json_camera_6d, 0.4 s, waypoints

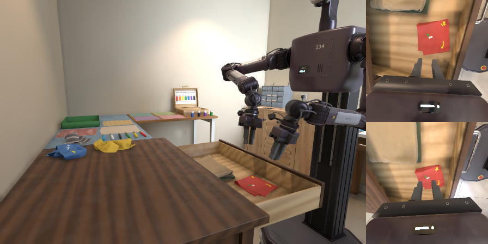R 318 97 994, -12 99 -4, 89 12 44, 24. L 379 141 845, -29 92 25, 88 15 46, 25. Base. Camera 451, 0 -99 -17
{"right": {"position": [0.318, 0.097, 0.994], "rotation": [-0.446, -0.020, 0.895, 0.887, 0.123, 0.445], "gripper": 0.024}, "left": {"position": [0.379, 0.141, 0.845], "rotation": [-0.384, -0.354, 0.853, 0.876, 0.153, 0.458], "gripper": 0.025}, "base": [0.000, 0.000, 0.000]}

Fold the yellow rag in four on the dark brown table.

{"right": {"position": [0.248, 0.070, 1.002], "rotation": [-0.542, -0.029, 0.840, 0.808, 0.259, 0.530], "gripper": 0.027}, "left": {"position": [0.346, 0.126, 0.775], "rotation": [-0.410, -0.420, 0.809, 0.740, 0.365, 0.565], "gripper": 0.028}, "base": [0.000, 0.000, 0.000]}
